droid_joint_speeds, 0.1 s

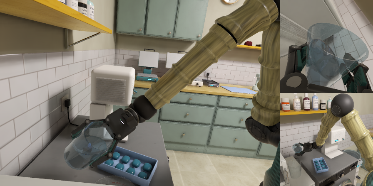R joints 151 -12 -19 121 -47 57 -3, 820 -224 215, 87 37 -33, 49 -59 64, 82. Torso joints 522. Camera 843 175 489, -37 -89 -27, -93 35 10

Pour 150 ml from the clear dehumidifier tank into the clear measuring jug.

[0.04, 0.00, 0.27, 0.08, 0.62, -0.06, -1.09, 0.32, -0.001]
